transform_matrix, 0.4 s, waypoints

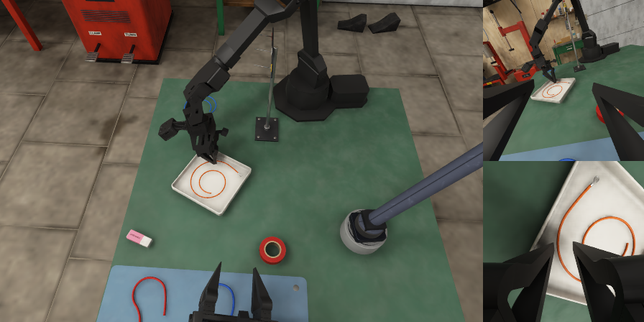R 362 -234 22, -16 25 -95, 3 97 25, 21. L 311 112 159, -10 -99 -8, -93 12 -34, 66. Camera 312 260 767, -3 -54 -84, -100 6 0
right matrix: -0.987 0.035 -0.158 0.362 -0.006 0.968 0.251 -0.234 0.162 0.249 -0.955 0.022; gripper: 0.021
left matrix: -0.347 -0.933 -0.098 0.311 -0.038 0.118 -0.992 0.112 0.937 -0.341 -0.076 0.159; gripper: 0.066

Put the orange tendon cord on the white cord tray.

right matrix: -0.986 0.038 -0.160 0.365 -0.004 0.968 0.250 -0.242 0.165 0.247 -0.955 0.083; gripper: 0.036
left matrix: -0.347 -0.933 -0.097 0.311 -0.040 0.118 -0.992 0.112 0.937 -0.340 -0.078 0.159
